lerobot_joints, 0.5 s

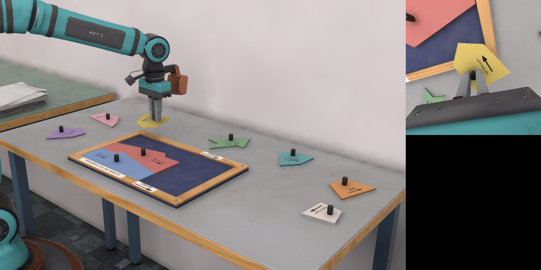R joints 33 -4 113 0 71 -18, 511 -289 77, 0 0 -100, 26 96 0, 13. Camera -720 -1169 586, 81 46 -36, 50 -87 0
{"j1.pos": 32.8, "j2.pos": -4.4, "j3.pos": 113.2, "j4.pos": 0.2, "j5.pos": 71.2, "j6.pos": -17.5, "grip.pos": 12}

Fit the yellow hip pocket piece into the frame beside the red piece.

{"j1.pos": 33.7, "j2.pos": -6.2, "j3.pos": 114.9, "j4.pos": 0.1, "j5.pos": 71.4, "j6.pos": -42.9, "grip.pos": 0}
